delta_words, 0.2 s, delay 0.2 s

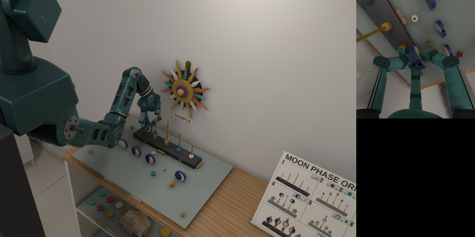R -68 803 1061, 0 100 -2, -100 0 7, 9, tips 0 -10 149, 16 9 152, -8 5 149. Base. Camera 952, 5 58 81, 100 -8 0

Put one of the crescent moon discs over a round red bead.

R left 24 up 11 away 65 tipaway 1 cw 1 close 9t500507496i481489489m511493492 B500500500
